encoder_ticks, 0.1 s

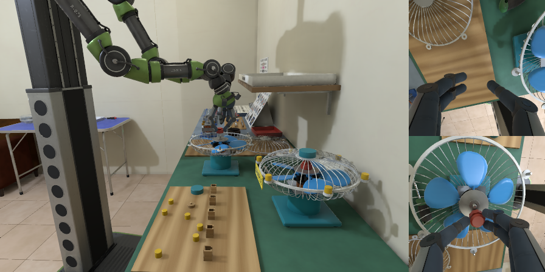R joints -31 25 65 -9 -60 -163, 580 62 179, -14 -4 -99, -95 -27 15, 21, tips 0 -20 145, 12 18 147, -12 18 146. L joints 13 19 72 38 -105 72, 557 267 172, 0 -1 -100, -18 -98 1, 36, tips 0 27 146, 12 -26 146, -12 -26 147. Torso joints 831. Base. Camera 764 -911 407, -24 94 -25, 97 24 -3
1700,2331,2790,1945,1371,192,21,0,-20,145,12,18,147,-12,18,146,2200,2265,2862,2479,848,2868,36,0,27,146,12,-26,146,-12,-26,147,831,0,0,2048

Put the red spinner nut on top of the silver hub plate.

1716,2336,2782,1953,1361,172,6,0,-12,142,12,10,145,-12,11,144,2200,2265,2862,2479,848,2868,35,0,27,146,12,-25,146,-12,-25,147,831,0,0,2048
